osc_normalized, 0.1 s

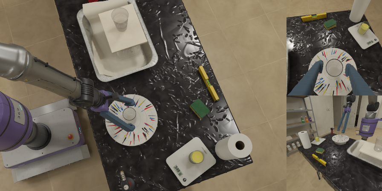R 669 -215 192, 34 -12 -93, -32 -95 0, 93. Camera 648 -492 1479, 9 26 -96, 95 -32 0

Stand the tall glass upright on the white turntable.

[0.000, 0.000, 0.000, 0.000, 0.000, 0.000, -0.05]
